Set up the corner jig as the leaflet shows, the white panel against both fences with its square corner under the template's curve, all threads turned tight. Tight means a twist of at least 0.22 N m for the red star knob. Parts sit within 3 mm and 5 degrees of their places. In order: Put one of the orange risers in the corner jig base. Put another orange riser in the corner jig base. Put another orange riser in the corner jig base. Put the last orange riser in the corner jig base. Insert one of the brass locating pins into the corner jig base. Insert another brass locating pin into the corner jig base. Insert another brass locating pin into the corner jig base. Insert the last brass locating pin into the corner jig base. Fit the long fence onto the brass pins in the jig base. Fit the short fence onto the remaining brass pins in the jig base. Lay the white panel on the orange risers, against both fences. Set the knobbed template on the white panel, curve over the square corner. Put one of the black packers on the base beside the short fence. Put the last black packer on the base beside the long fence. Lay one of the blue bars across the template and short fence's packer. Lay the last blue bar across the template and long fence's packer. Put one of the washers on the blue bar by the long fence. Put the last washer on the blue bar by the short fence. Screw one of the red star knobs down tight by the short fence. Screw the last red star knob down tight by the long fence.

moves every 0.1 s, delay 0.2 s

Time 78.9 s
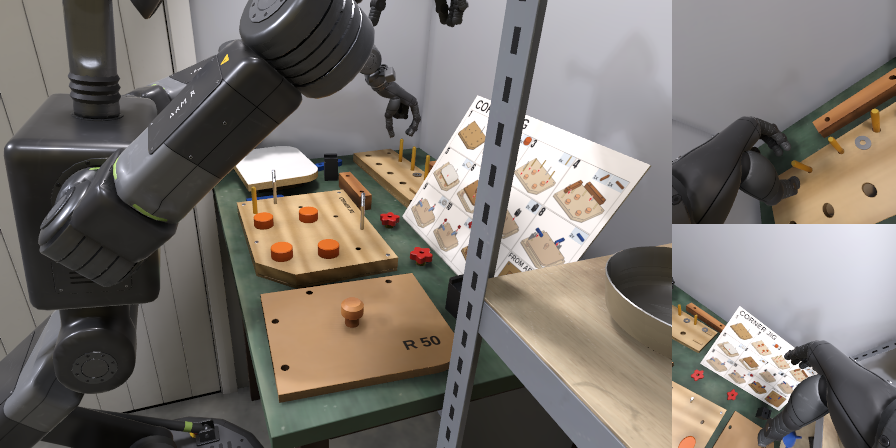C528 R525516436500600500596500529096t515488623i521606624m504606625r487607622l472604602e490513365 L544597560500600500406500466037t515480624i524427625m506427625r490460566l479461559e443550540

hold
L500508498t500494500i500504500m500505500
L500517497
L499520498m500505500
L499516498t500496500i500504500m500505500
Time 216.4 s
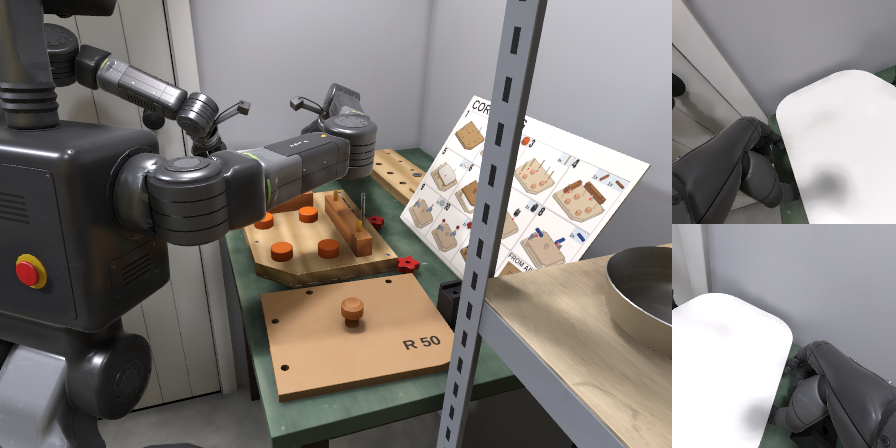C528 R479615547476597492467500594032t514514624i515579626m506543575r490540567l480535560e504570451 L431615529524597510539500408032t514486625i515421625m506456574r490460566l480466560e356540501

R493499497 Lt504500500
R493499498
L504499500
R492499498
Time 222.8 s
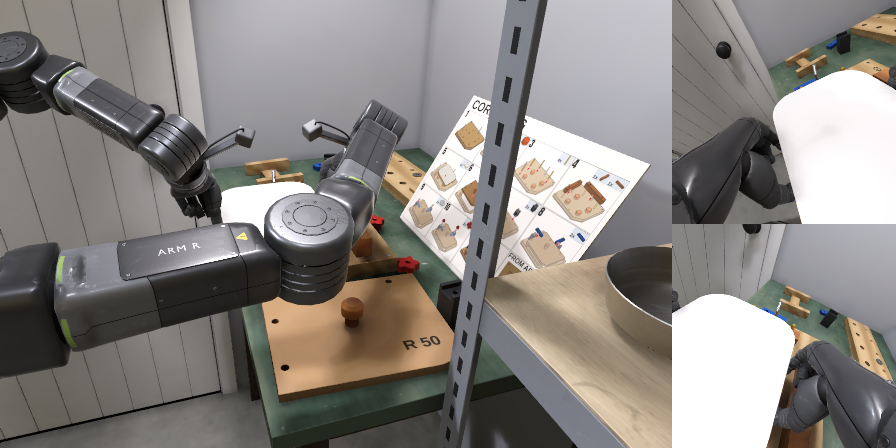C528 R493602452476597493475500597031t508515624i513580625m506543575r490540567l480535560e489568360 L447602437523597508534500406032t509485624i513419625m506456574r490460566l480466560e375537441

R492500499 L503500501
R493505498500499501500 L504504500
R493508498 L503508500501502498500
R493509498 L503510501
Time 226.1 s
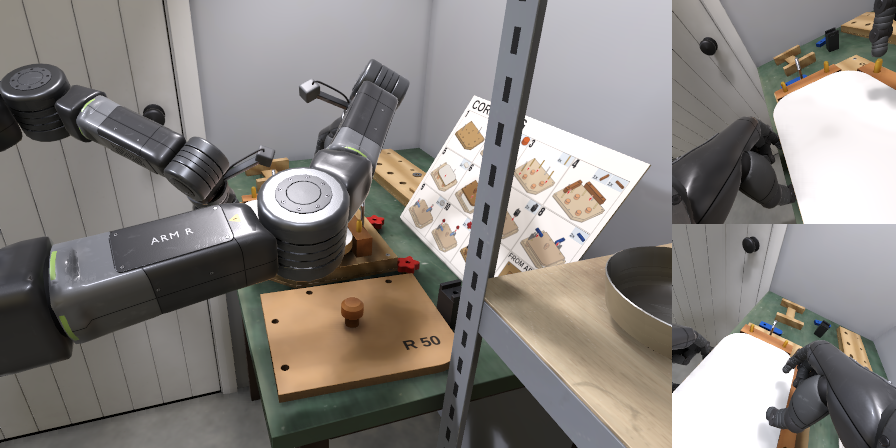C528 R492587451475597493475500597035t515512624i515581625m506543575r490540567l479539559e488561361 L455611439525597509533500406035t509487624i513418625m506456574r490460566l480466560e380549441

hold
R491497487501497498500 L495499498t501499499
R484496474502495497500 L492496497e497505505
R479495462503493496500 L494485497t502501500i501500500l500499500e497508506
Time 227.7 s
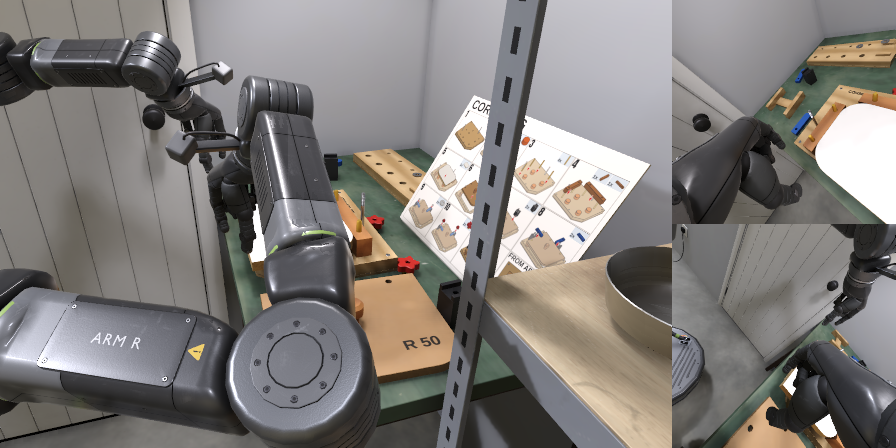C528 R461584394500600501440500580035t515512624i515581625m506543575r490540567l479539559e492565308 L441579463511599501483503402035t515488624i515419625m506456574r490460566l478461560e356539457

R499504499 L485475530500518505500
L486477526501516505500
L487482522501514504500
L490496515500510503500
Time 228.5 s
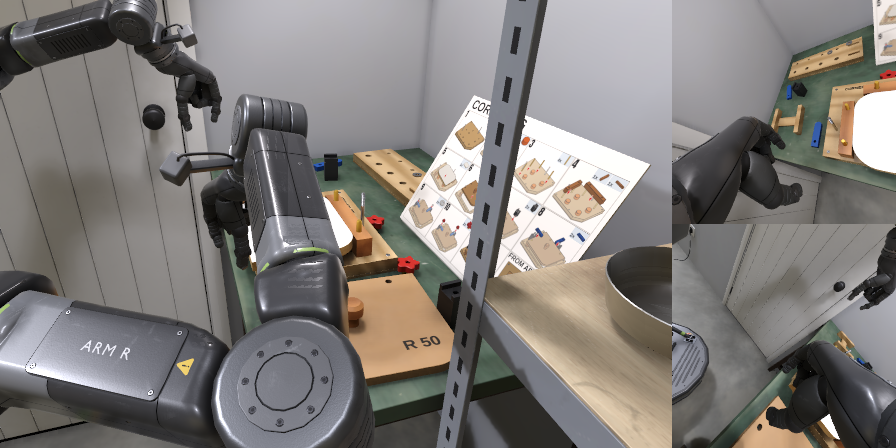C528 R461588392500600500439500579035t515512624i515581625m506543575r490540567l479539559e490566304 L432568482500600499446499416035t515488624i515419625m506456574r490460566l478461560e341538463

hold
hold
hold
B501500494
B503499483
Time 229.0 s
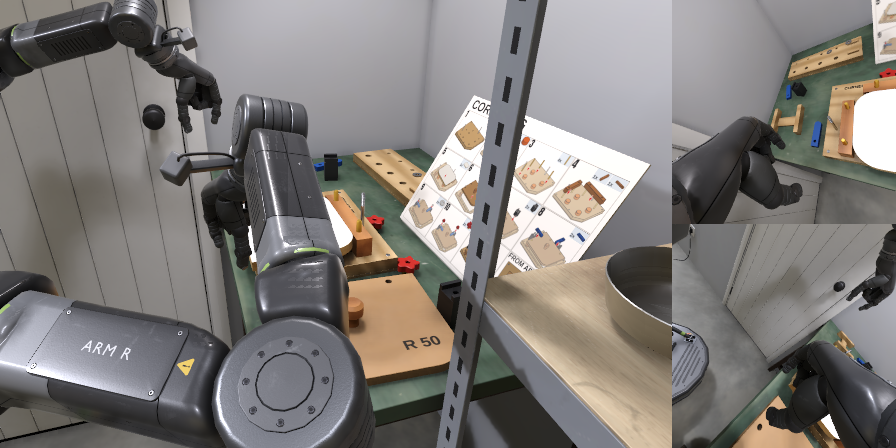C528 R461588392500600500439500579035t515512624i515581625m506543575r490540567l479539559e490566304 L432568482499600500446500416035t515488624i515419625m506456574r490460566l478461560e341538463

B504498470
B506497460
B508496450
B509495441
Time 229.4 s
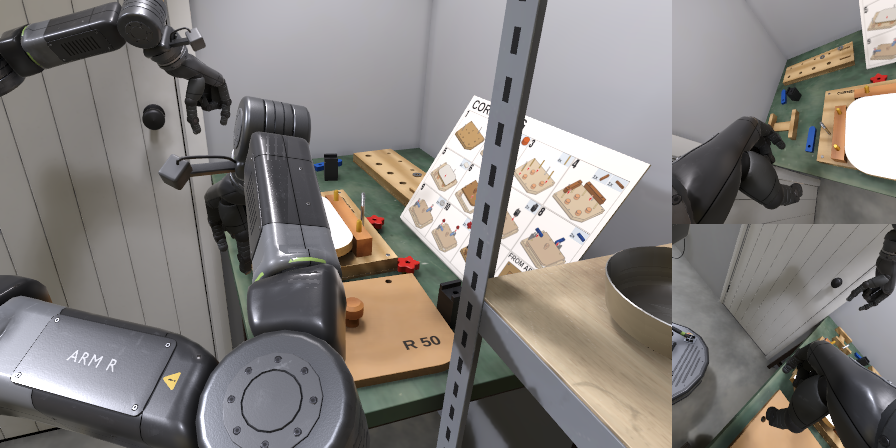C528 R463588388500600500443500582035t515512624i515581625m506543575r490540567l479539559e489566298 L439568479500600500442500418035t515488624i515419625m506456574r490460566l478461560e348538464

B510495434
B511494428
B511494426
B511494424
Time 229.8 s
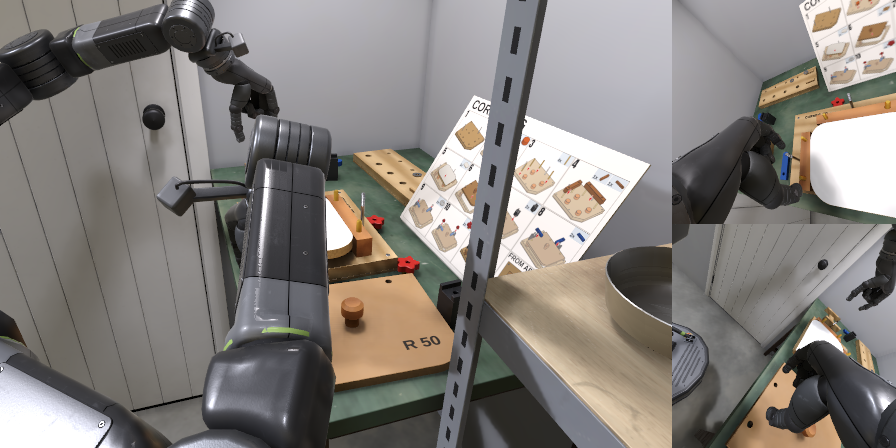C528 R472588371500600500458500591035t515512624i515581625m506543575r490540567l479539559e482566278 L465568465499600500429499430035t515488624i515419625m506456574r490460566l478461560e372538467

B511494426
B511494427
B510495432
L498499501 B509495439
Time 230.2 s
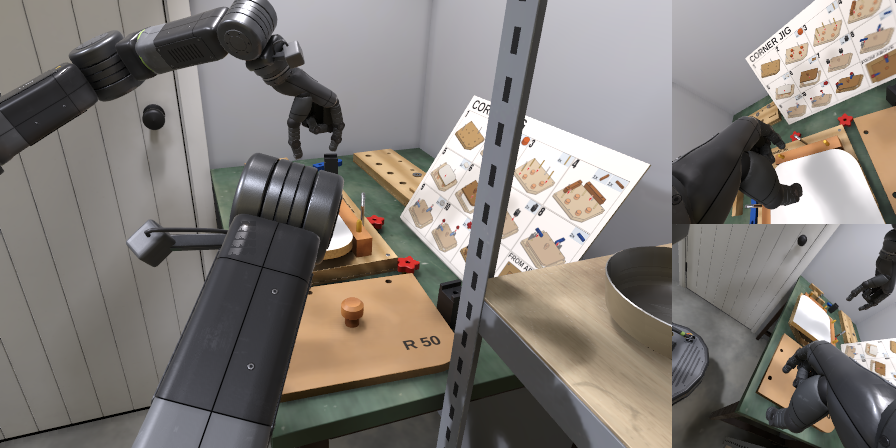C528 R479588347500600500480500598035t515512624i515581625m506543575r490540567l479539559e467566254 L493568440499600500415499448035t515488624i515419625m506456574r490460566l478461560e403538463

B508496447
B507497456
B505498467
B503498479
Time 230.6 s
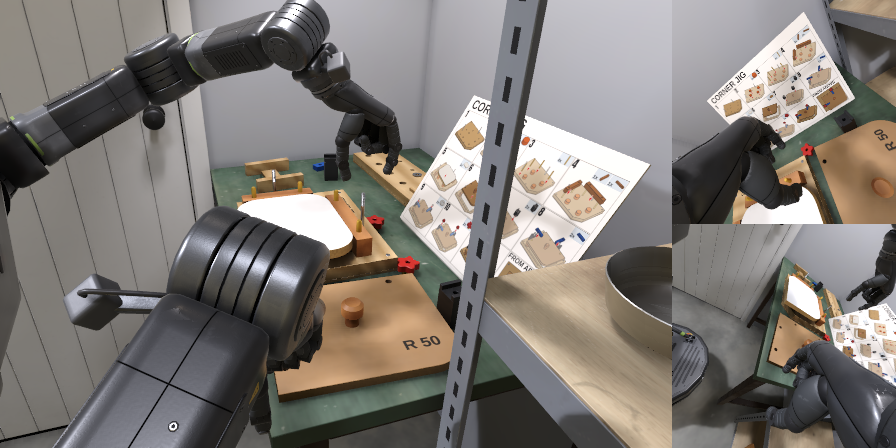C528 R481588327500600500499500600035t515512624i515581625m506543575r490540567l479539559e451566238 L512568416499600500406499465035t515488624i515419625m506456574r490460566l478461560e428538455

B501499491
hold
hold
hold
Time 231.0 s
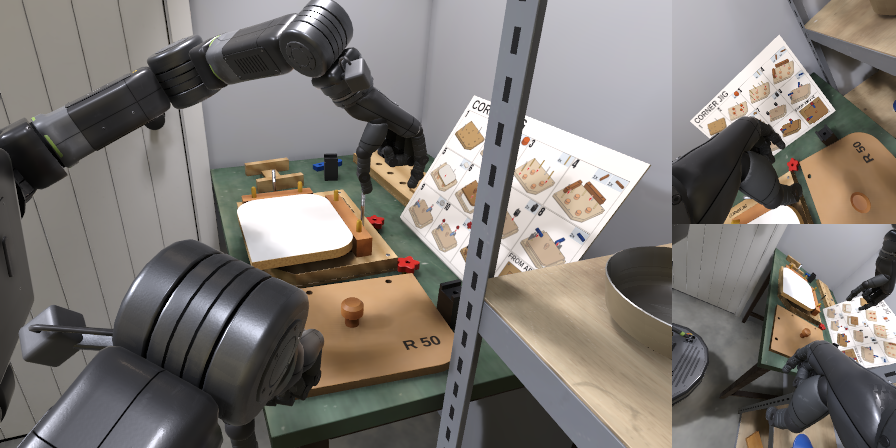C528 R480588319500600500506500600035t515512624i515581625m506543575r490540567l479539559e444566233 L518568405499600500404499472035t515488624i515419625m506456574r490460566l478461560e436538451

hold
hold
hold
hold
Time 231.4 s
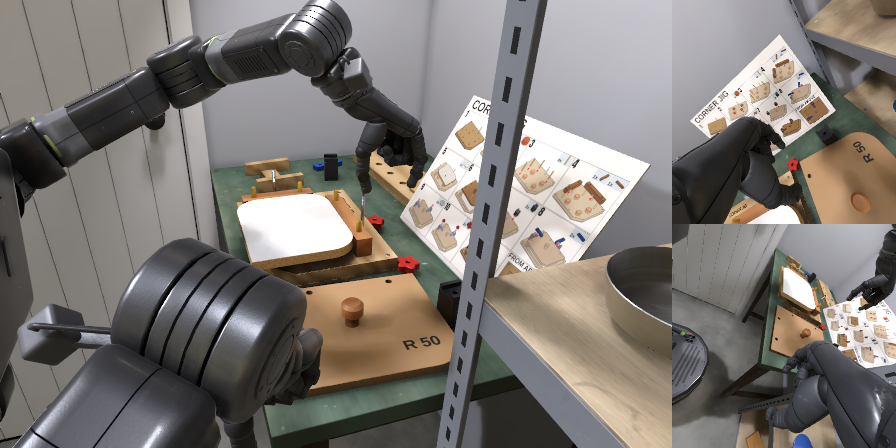C528 R480588319500600500506500600035t515512624i515581625m506543575r490540567l479539559e444566233 L518568406499600500404500472035t515488624i515419625m506456574r490460566l478461560e436538451

hold
Lt500502500i501497501m500500503
Lt500509501i503490501m499496520
Lt500517500i505481500m499481540
Lt500520499i506481499m500451544
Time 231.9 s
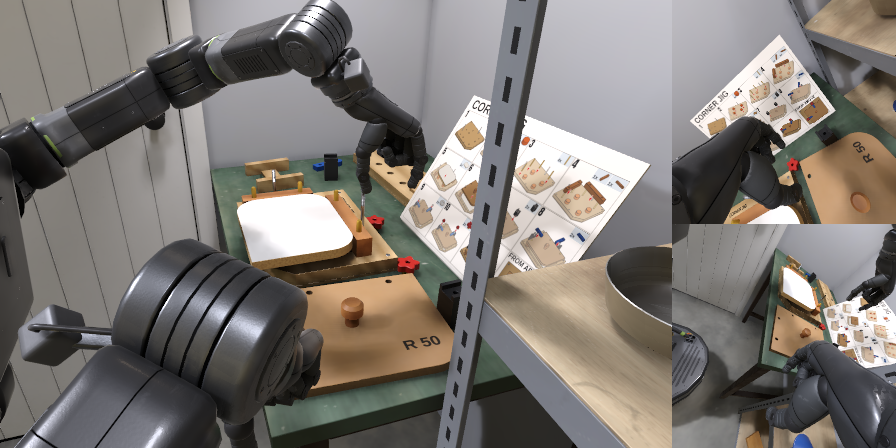C528 R480588319500600500506500600035t515512624i515581625m506543575r490540567l479539559e444566233 L518568406499600500404500472037t515489624i516416626m506457577r490460566l478461560e436538451

Lt500515498i506490499m501443529
Li504495499m501466510
Lm501481500
hold
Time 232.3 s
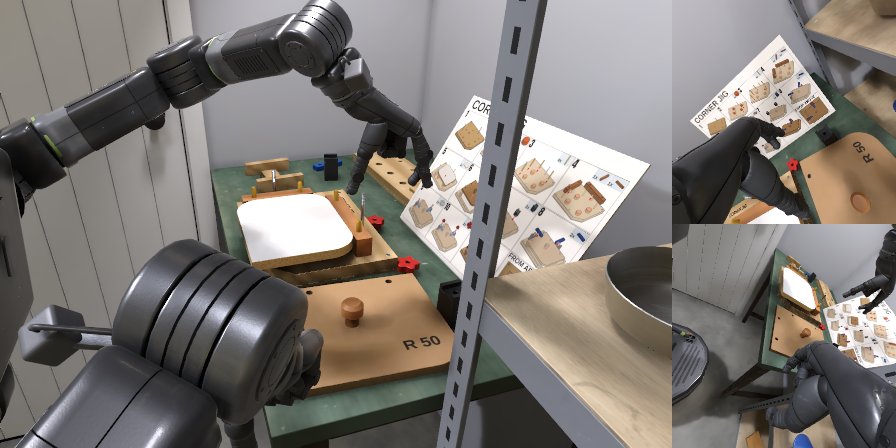C528 R480588319500600500506500600035t515512624i515581625m506543575r490540567l479539559e444566233 L518568406499600500404499472095t515511623i523397625m506405626r490460566l478461560e436538451

L498500500t500498501i500503501m500502500
L495506497500496500500t500493501i500509501m500511500
L492514493500492500500t500489501i500513501m500512500
L488521489500489500500t500487501i500511500m500511500
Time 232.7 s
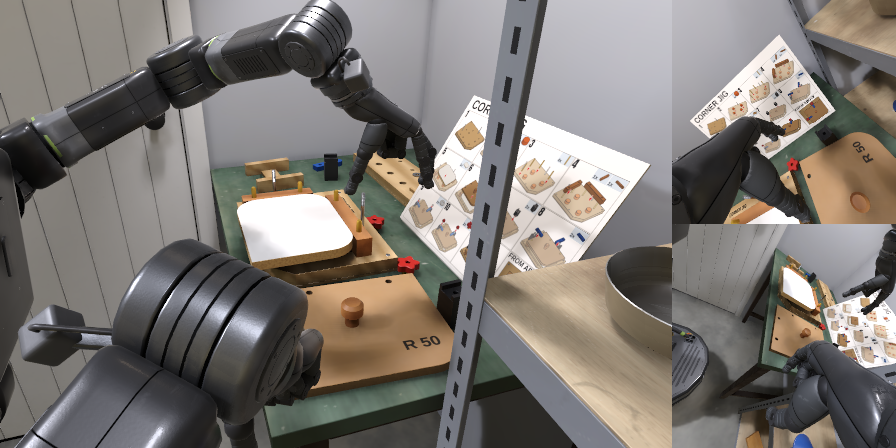C528 R480588319500600500506500600035t515512624i515581625m506543575r490540567l479539559e444566233 L517569405500600500404500471096t515511623i524397625m506399626r490460566l478461560e436538451

L486525486500487500500i500510500m500510500
L484529485500485500500i500503500m500505500
L483531484500484500500t500497499i500503500m500504500
L483532483500483500500i500503500e510506486
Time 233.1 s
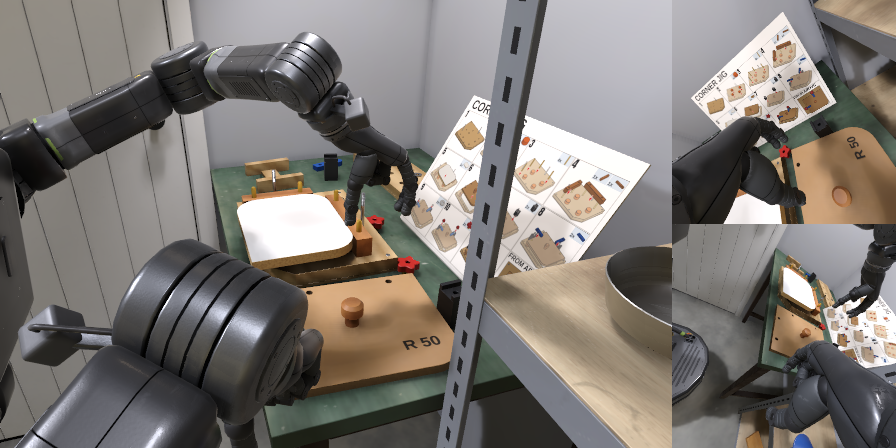C528 R480588319500600500506500600035t515512624i515581625m506543575r490540567l479539559e444566233 L513579400500600500411500455068t515497625i524412626m506413626r490460566l478461560e438540450

L484530484500484499500t500498500
L487529488500488500500t500498500
L491529493500492500500
L495523497500496500500t500498500
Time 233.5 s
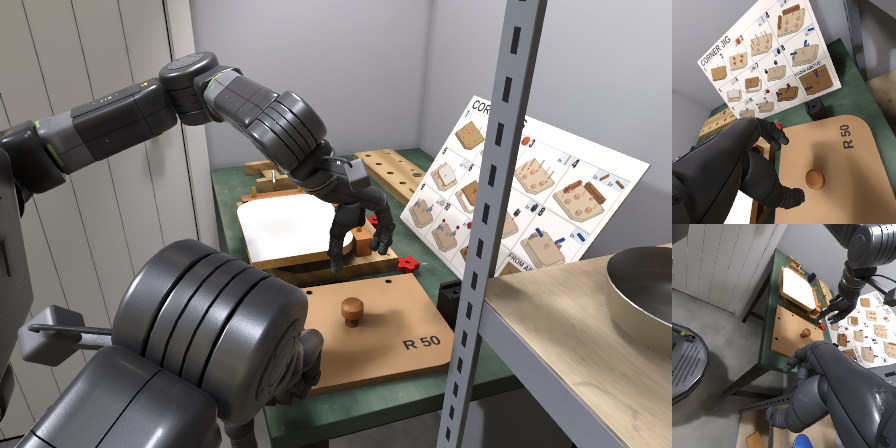C528 R480588319500600500506500600035t515512624i515581625m506543575r490540567l479539559e444565233 L506593393501600500424500435064t515494625i524415626m506416626r490460566l478461560e442544444

L498517499t500498500
L499510500
Lt500501500i500499500m500501500
Lt500496499i500502499m500504499r500500498l501500499
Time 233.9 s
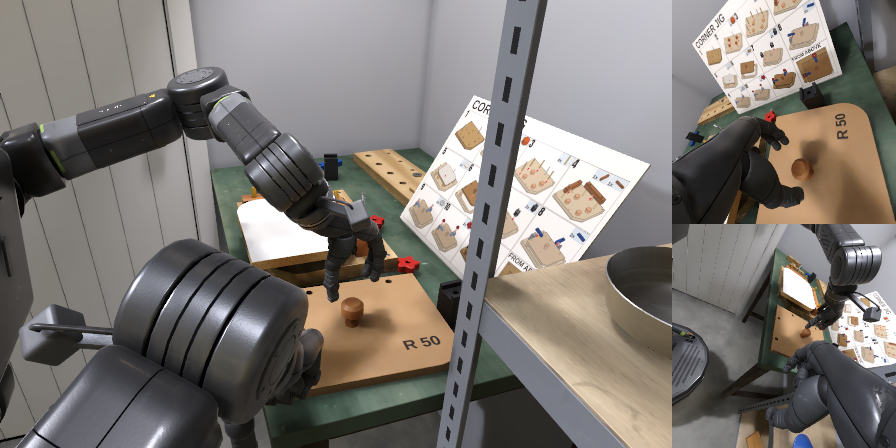C528 R480588319500600500506500600035t515512624i515581625m506543575r490540567l479539559e444565233 L504602392500600500428500431061t515492625i524415626m506416626r490460566l478461560e445549442

Lt500498500i500501500m500500499r500500499l501500500
L499499501t500495500i500502500m500503500
L499504501t500498500i500504500m500504500r500500501
L499510500t500496500
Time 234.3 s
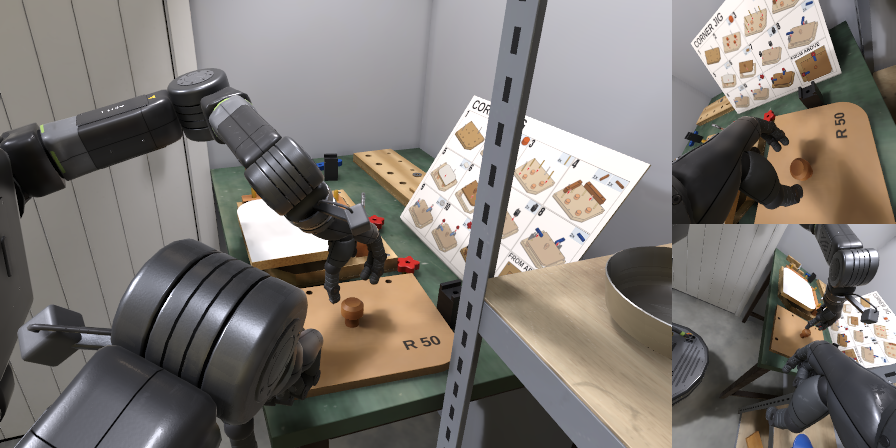C528 R480588319500600500506500600035t515512624i515581625m506543575r490540567l479539559e444565233 L504603392500600500427500431057t515490625i524416626m506418625r490460565l479461559e445549442

L499514500t500496500i500505500m500505500e502504498
L498516500t500496500i500505500m500504500
L498514501t500496500i500505500m500504500
L499511501t500496500i500505500m500505500
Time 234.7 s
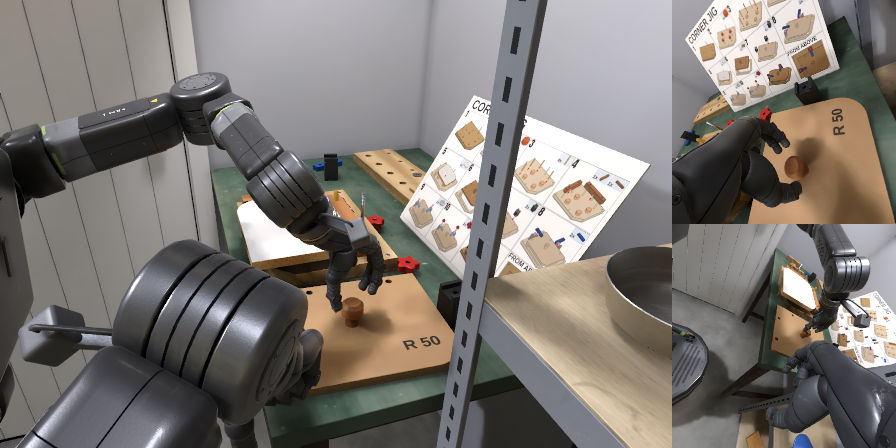C528 R480588319500600500506500600035t515512624i515581625m506543575r490540567l479539559e444566233 L505608392500600500427500431047t515485625i524422625m506423625r490460566l479461559e445551442

L499505501t500496500i500505500
Lt500495500i500505500m500504500
Lt500495500i500505500m500504500
Lt500495500i500505500m500504500
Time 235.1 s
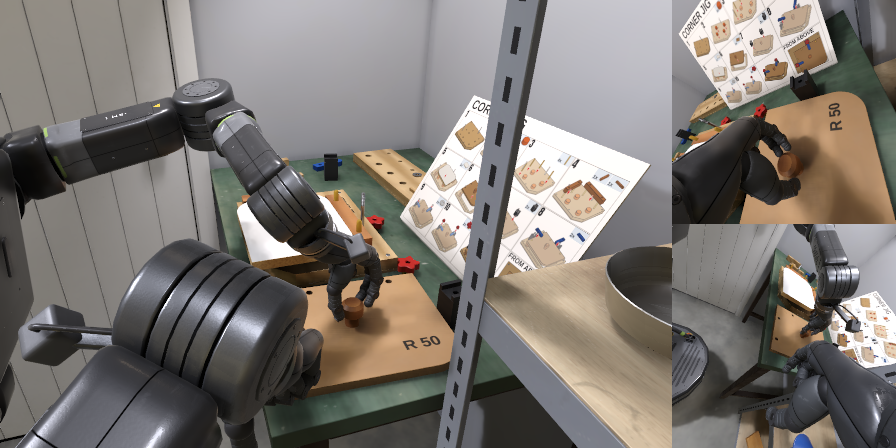C528 R480588319500600500506500600035t515512624i515581625m506543575r490540567l479539559e444566233 L504612391500600500427500431037t515481625i524428625m506429625r490460566l479461560e446554442

Lt500495500i500505500m500504500
Lt500499500i500501500m500504501
Lt500493498i500504499m500502499
Lt501480494i499509497m500507496r500500497l500500498
Lt503469489i498515495m500512494l500500497
